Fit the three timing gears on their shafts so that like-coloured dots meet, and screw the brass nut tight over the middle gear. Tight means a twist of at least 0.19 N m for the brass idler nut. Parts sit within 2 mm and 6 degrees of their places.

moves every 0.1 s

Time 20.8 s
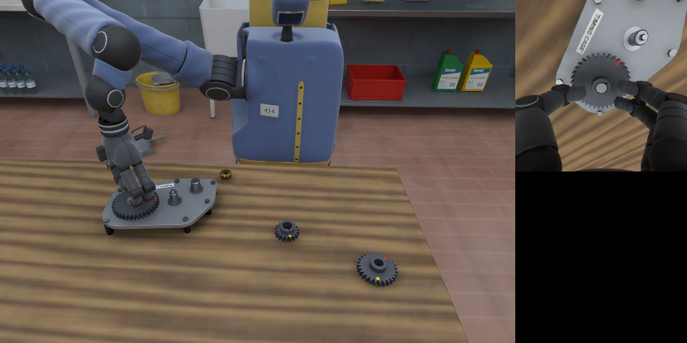C538 R423650427502600496567496426045t500466658i515533660m485533660e362559522

R519476496500498500500e519477497
R533484491500497500500e528473489
R545493486500496501500e531479478
R554499484501495501500e532486468
R559499482501495500500e533489465
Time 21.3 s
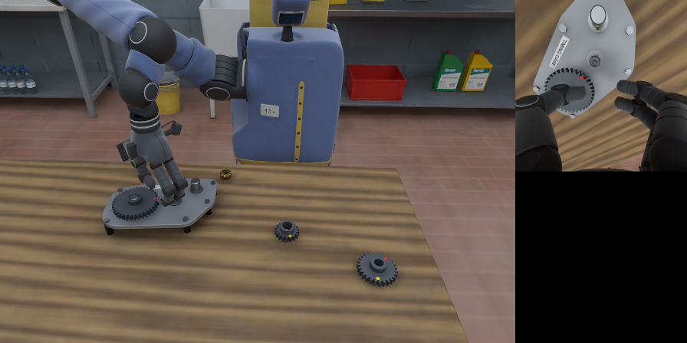C538 R445645420500600497572498431045t500465658i515533660m485533660e377547513

R562498482500494499500e534491465
R562498482500494499500e536493465
R562499482500494499500e538494465
R562499482500495499500e540496466
R562498482500495499500e541497467
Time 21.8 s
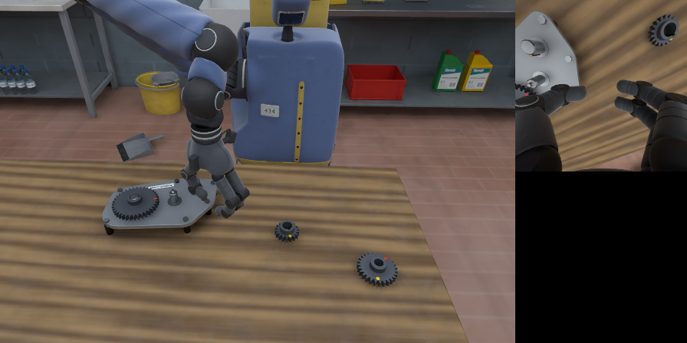C538 R478645410501600499579499438045t500465658i515533660m485533660e400541495

R561499482499494500500e543499468
R562498481499494500500e545500469
R562499482500494499500e548501471
R562498482500494499500e549501473
R561499482500495500500e551503474
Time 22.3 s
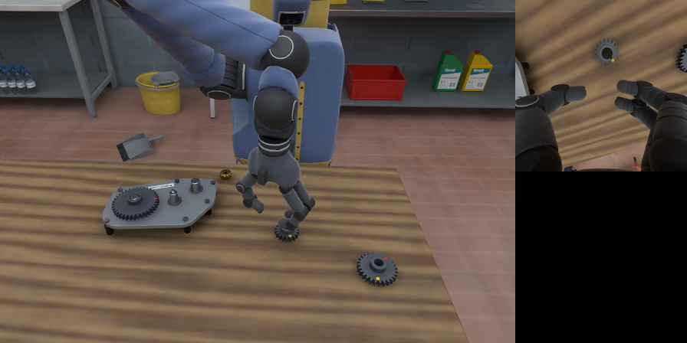C538 R511645400500600500585500447045t500465658i515533660m485533660e428539479

R561499482500495500500e553505476
R562500482499494500500e555506479
R562503481499494499500e556509480
R561506482500494499500e557512480
R559513482500495500500e557516480
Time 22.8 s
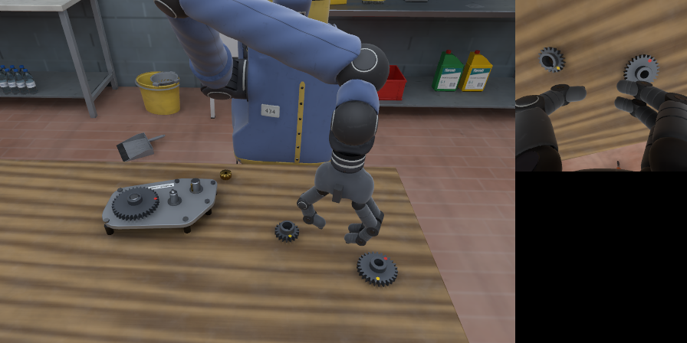C538 R544647391500600501590500457045t500465658i515533660m485533660e460542469

R557518483499495500500e555520481
R549517485499495500500e545523482
R538513489e534522485
R523507493499498499500
R512504497
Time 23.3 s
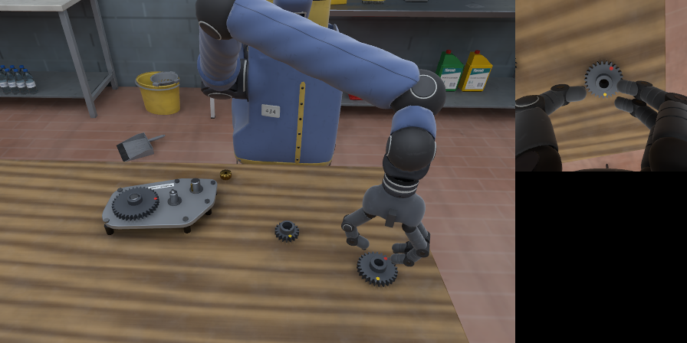C538 R565655384500600501593501462045t500465658i515533660m485533660e482551462

hold
hold
hold
hold
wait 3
R500499501
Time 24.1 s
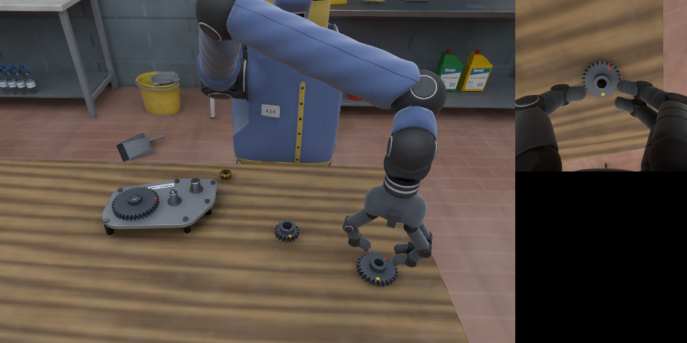C538 R565655384500600500593500463045t500465658i515533660m485533660e483552461

hold
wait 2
R500504501t500499501
R501510501t500503500i500496499m500496499
R501516501t500502500i500498500m500497500
R501518501t500505498i500495499m500495499
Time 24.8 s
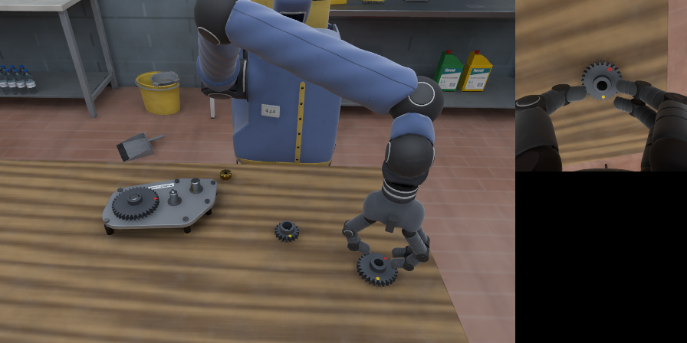C538 R565659384500600500593500462042t500467659i515531660m485531660e482554460

R501517501t500501500i500500501m500500501
R501513501
R501510502
R501506501
R501502501
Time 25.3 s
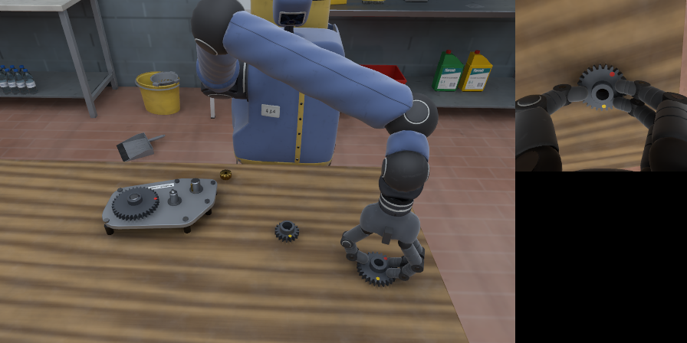C538 R565666384500600500593500462040t500468659i515530660m485530660e480558457

hold
hold
R501500501500500501500t500508500i500491500m500491500
Rt500512500i500488500m500488500
Rt500511500i500488500m500488500
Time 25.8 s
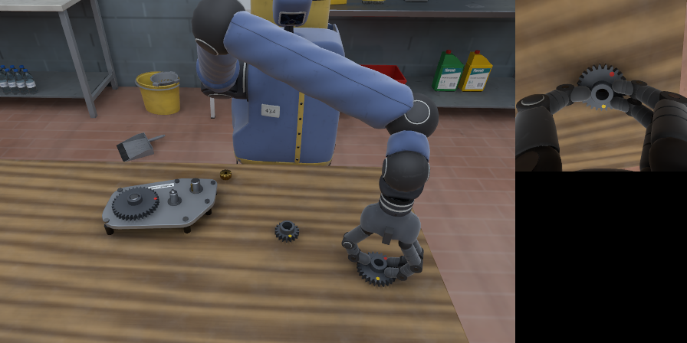C538 R565666384500600500593500462028t500474659i515524660m485524660e481558457

Rt500499498i500499499m500500499
Rt500506495i500494496m500495496
Rt500513491i500489493m500490493
Rt500515492i500487494m500489494
Rt500517492i500485494m500486494
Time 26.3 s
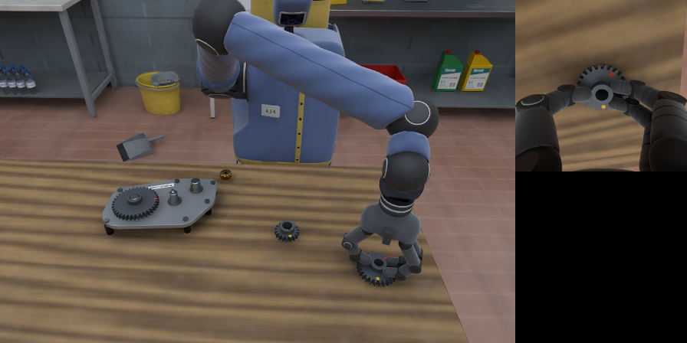C538 R565666384500600500593500462026t500475657i515523659m485523659e481558457

hold
hold
R501493501
R501485501
R501473502e509487510
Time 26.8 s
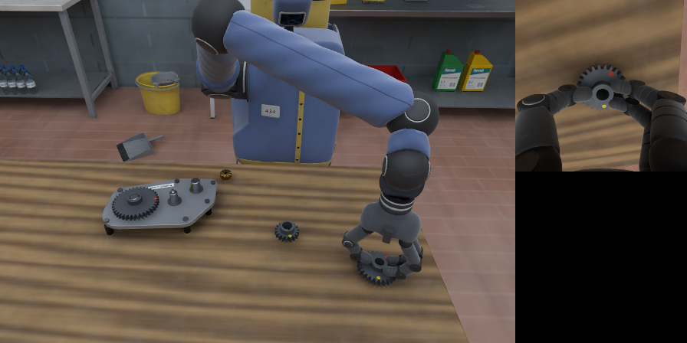C538 R565664384500600500593500462025t500476658i515524661m485523660e481557457

R499463502500499500500i500484492m500485492e509482514
R492457505500495500500
R483460508500489500500
R468468513500480500500
R455478519500472500500
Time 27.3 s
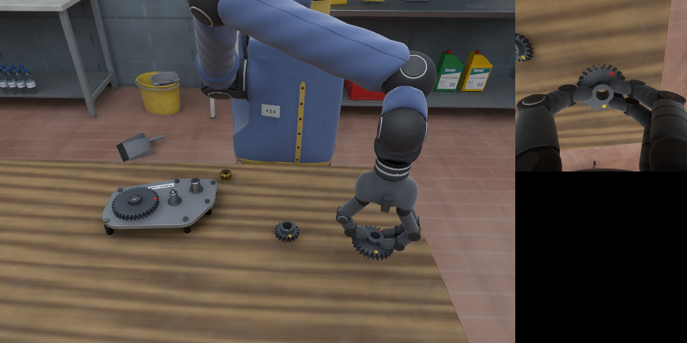C538 R558646387500600500598500479025t500476658i515524661m485523660e476544467

R445488523500467500500e450474524
R440494526500463500500e447476526
R438497527501461500500e448479528
R439497526501461500500e452480531
R440497526501462500500e457481533
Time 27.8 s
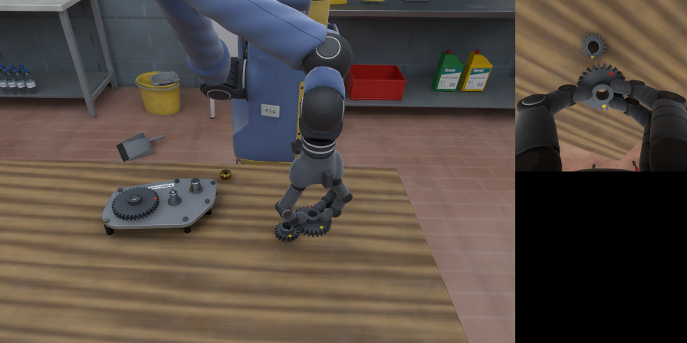C538 R525644400501600500589499546025t500476658i515524661m485523660e447531482

R440497526501462500500e461483535
R439497526501461500500e464484536
R440496526501461500500e468485537
R440496526501461500500e472486537
R440497526501462501500e476487537
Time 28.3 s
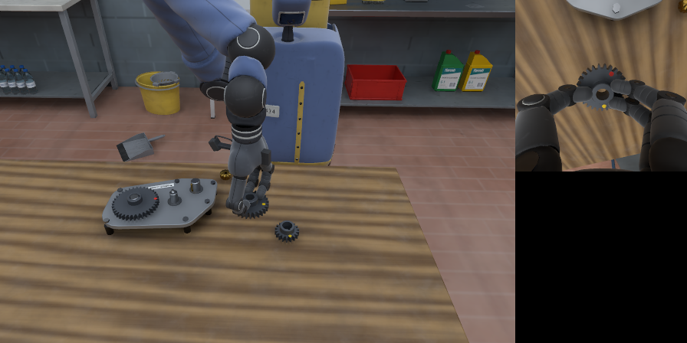C538 R492644413502600502536498593025t500476658i515524661m485523660e426522503

R442497525501463501500e480488536
R444497524501464501500e479492533
R445496523501465501500t500515493i500483491e468501526
R445497523501465501500e457510520
R451497520501469501500e458514516
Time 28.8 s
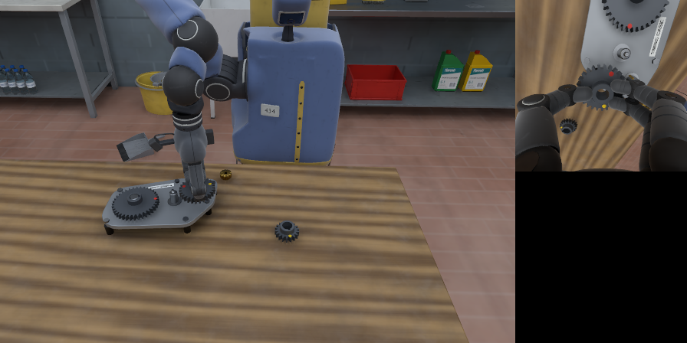C538 R460643426500600503469497595025t500476658i515523661m485523660e408521520

R460497517501475502500e466514513
R474498511500483502500e477512506
R487500506500490502500e485509499
R495500502
hold
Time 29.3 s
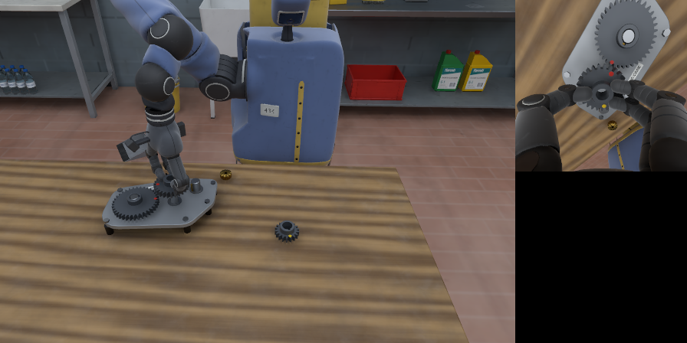C538 R447645431498600503444496583025t500475658i515523661m485523660e395527524

hold
hold
hold
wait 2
R502497501
hold
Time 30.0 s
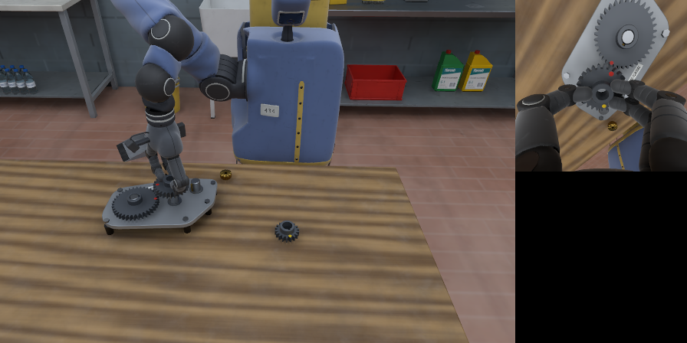C538 R447645430497600503444496583025t500475658i515523661m485523660e396526524

R502496501
R502496501
hold
hold
R501498501
R501500501e492508495
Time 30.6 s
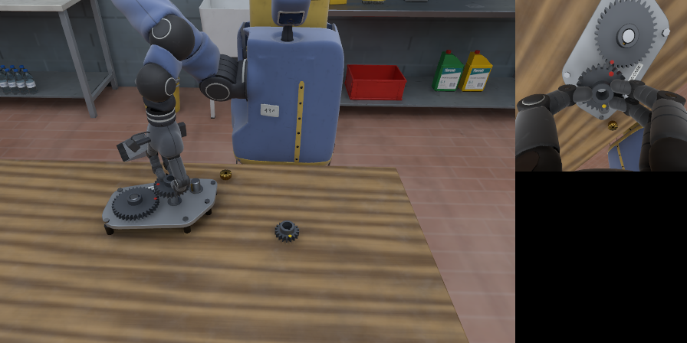C538 R447645431497600503444496583025t500475658i515523661m485523660e396526524

R501501501500501499500e487512493
R501502501e487513493
R501501501500501499500e488512492
R501501501500502500500e488512492
R501501501e488512492
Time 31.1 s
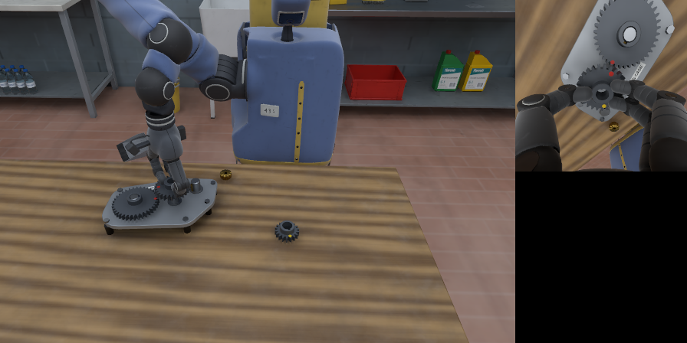C538 R447647431499600503446496584025t500475658i515523661m485523660e390532520

R501503501e489513492
R501503501e490512492
R501503501e490512493
R501503501e490512492
R501503501e490512492
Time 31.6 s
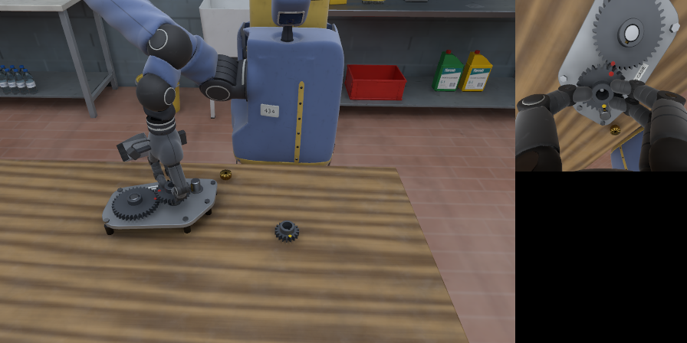C538 R447650431499600504446496584025t500475658i515523661m485523660e384538517

R502502501e491511493
R502503501t500514494i500483490m500485491e494508495
R501503501e497505497
R501502501e498504498
R501502501e496505497
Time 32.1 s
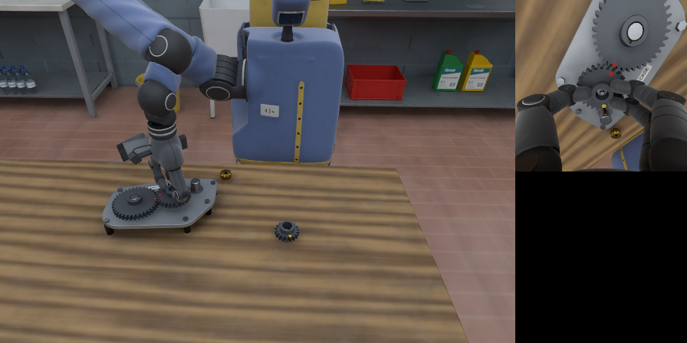C538 R447653431498600504446496584025t500475658i515523660m485522660e382542514

R501503501e494508495
R501503501e492511493
R501503501e491513493
R501501501e492512494
Re495508496
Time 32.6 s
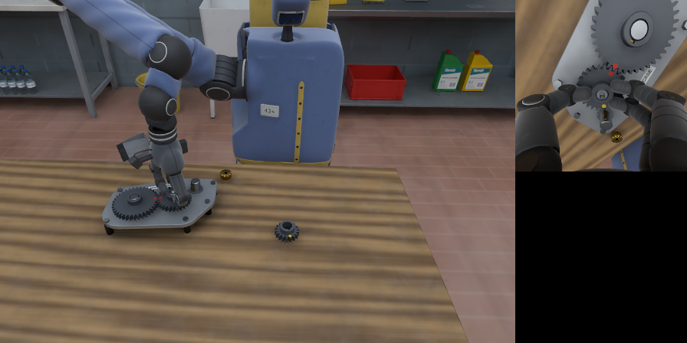C538 R447656431498600504446496584025t500475658i515523660m485522660e379547511

R502499501
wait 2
R501500501t500510496i500489494m500490495
R501499501t500502499i500497499m500497499
R501498501t500499500i500501500m500501500
Rt500498500i500503500m500503500
R501497501t500497500i500504500m500504500
R501495501t500495500i500505500m500506500
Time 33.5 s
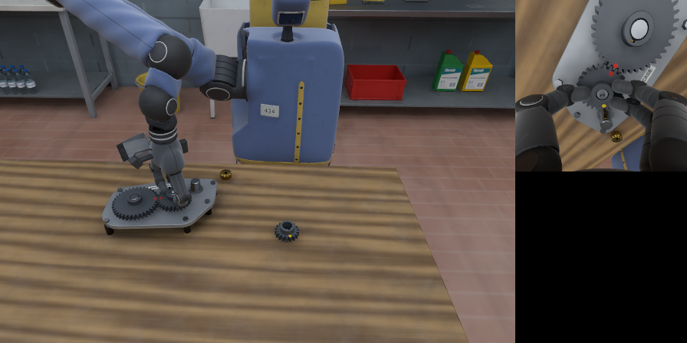C538 R447656431499600504446496584030t500473658i515526660m485524660e378547511

R501487501t500491501i500507500m500508500
R502479500t500494501e505491506
R509474499500496500500t500497500e510487504
R517475497500491500500e515487499
R530484492500484500500e522488489
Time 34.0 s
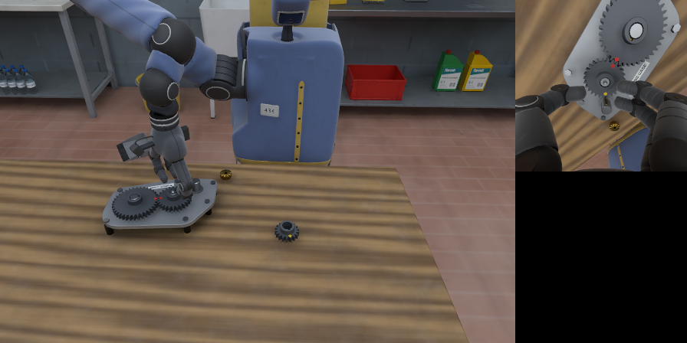C538 R451646430499600503441496581045t500465659i515533661m485533660e383541513

R542494489500477500500e528489480
R551499487499473500500e533489475
R555499486499470499500e535490475
R557499486499469499500e537492475
R557499486499469499500e538493476
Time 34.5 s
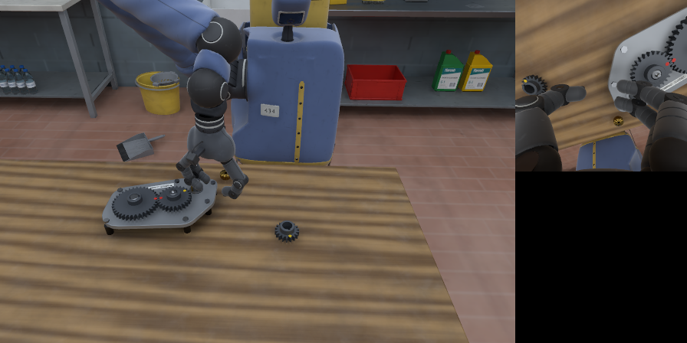C538 R474645424497600502412497547046t500465658i515533661m485533660e403534501

R557502485499468498500e538495476
R556507485499468498500e538498475
R556513485499469498500e537502473
R554516487499471498500e536504473
R545516489499476498500
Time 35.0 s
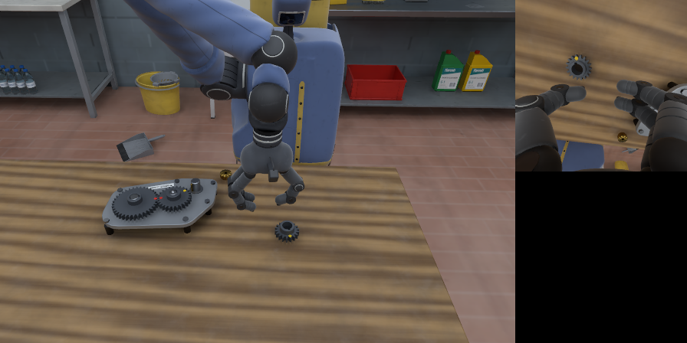C538 R507650415498600501401498486046t500465659i515533661m485533660e427532488

R535513491499481498500
R522508494500488499500
R511503498500494499500
R505500500499497499500
hold
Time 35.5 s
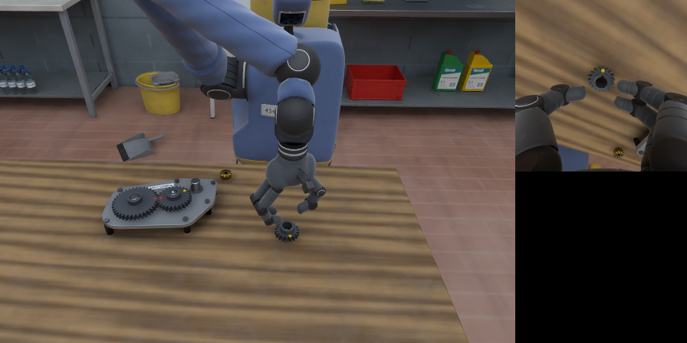C538 R518654412500600500406500465046t500465659i515533661m485533660e435534483

hold
hold
hold
R501504500t500499501i500499500m500499500
R501510500t500503500i500496499m500496499
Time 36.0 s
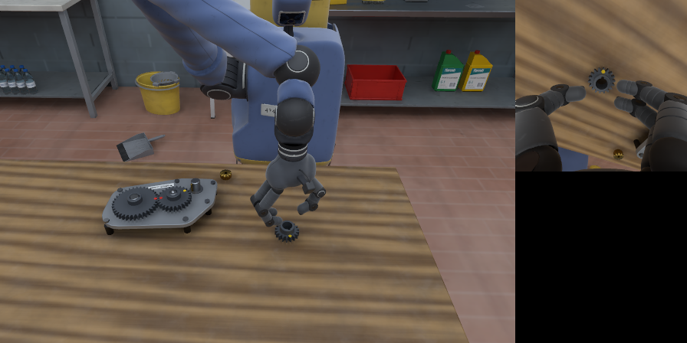C538 R518656412500600500406500465046t500465659i515533661m485533660e435534482

R500515500500501500500t500502500i500498500m500498500
R500517500t500503499i500496499m500497499
R501516500t500501500i500499500m500500501
R501514501t500501500i500501500m500500501
R501510501i500501500m500501500
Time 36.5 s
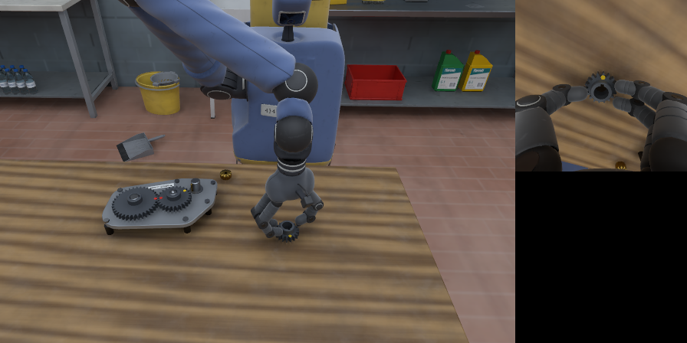C538 R518664412500600500406500466040t500468659i515530660m485530660e434538478

R501506501
hold
hold
hold
Rt500509500i500492500m500492500
Rt500512500i500488500m500488500
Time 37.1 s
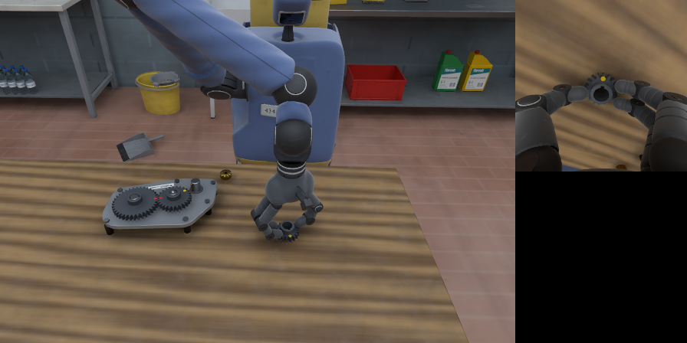C538 R518666412500600500406500466037t500470659i515529660m485529660e434539477

Rt500511500i500488500m500488500
Rt500498499i500499499m500499499
R501500501t500504495i500496496m500495496
Rt500511492i500491494m500490494
Rt500515492i500488494m500488494
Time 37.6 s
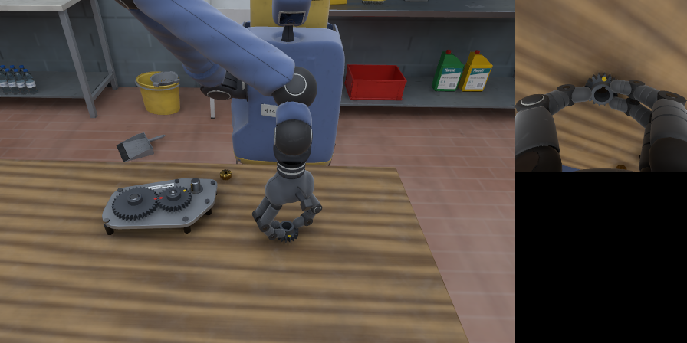C538 R518666412500600500406500466026t500474657i515523659m485524659e434539477

hold
Rt500516493i500486494m500485494
hold
Ri500485494
hold
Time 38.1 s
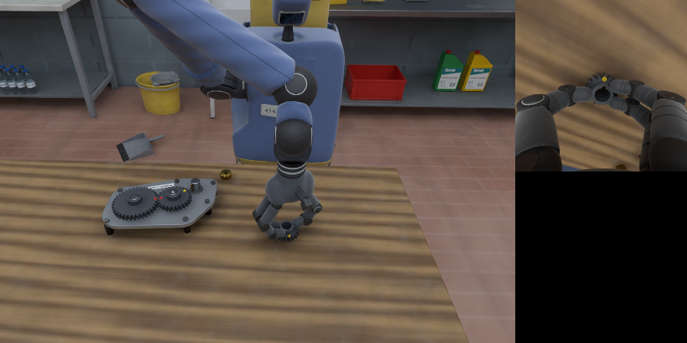C538 R518666412500600500406500466026t500475657i515523660m485524660e434539477

hold
R501493501
R501485501e500494507
R501473501e501489512
R500464501e500487515
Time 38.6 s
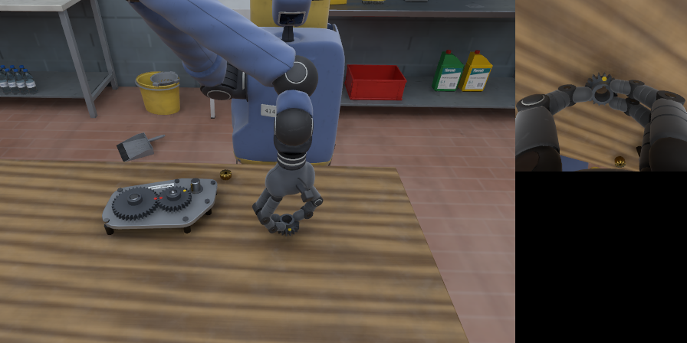C538 R518658412500600500406500466025t500475658i515523660m485523660e434536480

R494460505500504500500e495486518
R485462509500509500500e488487521
R472470516500515500500e476491523
R461480523501522501500e465496523
R452490528501527501500e456501524
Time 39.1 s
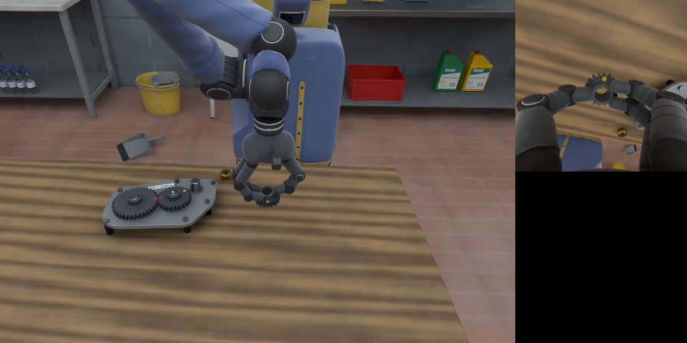C538 R503643419500600500400500492025t500475658i515523660m485523660e423530492

R447496530501530502500
R445499531501531502500
R445499531501531502500
R446501531501530502500e455510530
R449502529501528502500e459511530
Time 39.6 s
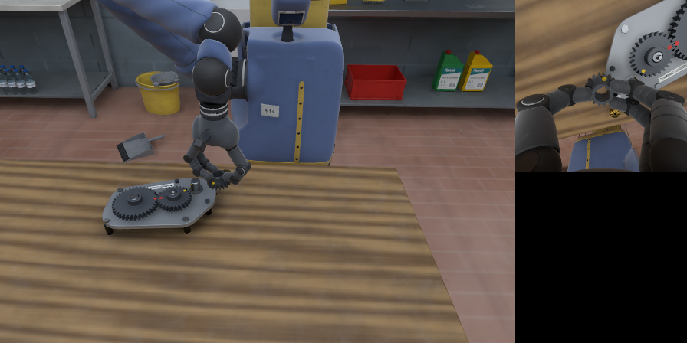C538 R473644435499600501412499547025t500475658i515523660m485523660e396535508

R457504525501524502500t500515493i500485492m500485492e465512524
R467505519501519501500e473512517
R480504512501513501500e484507510
R490501507501507501500
hold
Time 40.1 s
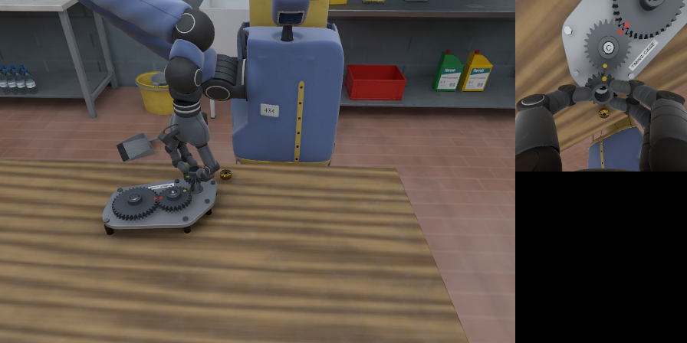C538 R460646442499600502427498568025t500475658i515523660m485523660e382540517

hold
hold
hold
R500498501500500501500
hold
hold
